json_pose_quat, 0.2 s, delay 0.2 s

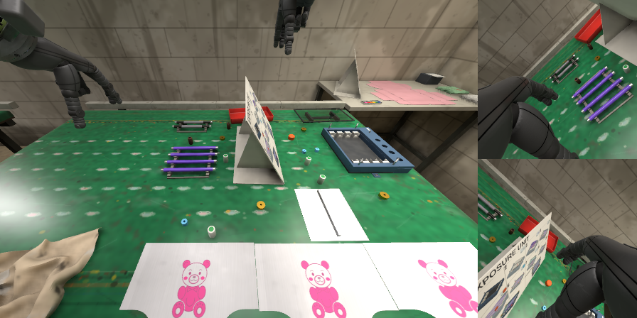R 557 -96 425, 0 0 -100, 100 0 0, 81, tips 13 -11 103, 20 89 104, 5 90 105, -9 34 55, -18 32 51. L 419 263 342, 0 0 -100, -100 0 0, 81, tips 13 11 103, 20 -89 104, 5 -90 105, -8 -34 56, -18 -33 50. Base. Head 0 42. Camera 134 0 472, 74 0 -67, 0 -100 0
{"right": {"position": [0.557, -0.096, 0.425], "rotation": [0.000, 0.707, 0.707, 0.000], "gripper": 0.081, "thumb": [0.013, -0.011, 0.103], "index": [0.020, 0.089, 0.104], "middle": [0.005, 0.090, 0.105], "ring": [-0.009, 0.034, 0.055], "little": [-0.018, 0.032, 0.051]}, "left": {"position": [0.419, 0.263, 0.342], "rotation": [0.000, 0.707, -0.707, 0.000], "gripper": 0.081, "thumb": [0.013, 0.011, 0.103], "index": [0.020, -0.089, 0.104], "middle": [0.005, -0.090, 0.105], "ring": [-0.008, -0.034, 0.056], "little": [-0.018, -0.033, 0.050]}, "base": [0.000, 0.000, 0.000], "head": [0.000, 0.732]}

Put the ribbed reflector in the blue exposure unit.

{"right": {"position": [0.545, -0.113, 0.390], "rotation": [0.000, 0.650, 0.760, -0.002], "gripper": 0.071, "thumb": [0.013, -0.001, 0.104], "index": [0.020, 0.076, 0.105], "middle": [0.005, 0.079, 0.105]}, "left": {"position": [0.447, 0.257, 0.309], "rotation": [0.001, 0.707, -0.707, 0.000], "gripper": 0.071, "thumb": [0.013, 0.002, 0.104], "index": [0.020, -0.076, 0.105], "middle": [0.005, -0.079, 0.105], "ring": [-0.008, -0.034, 0.055], "little": [-0.017, -0.032, 0.050]}, "head": [-0.002, 0.732]}
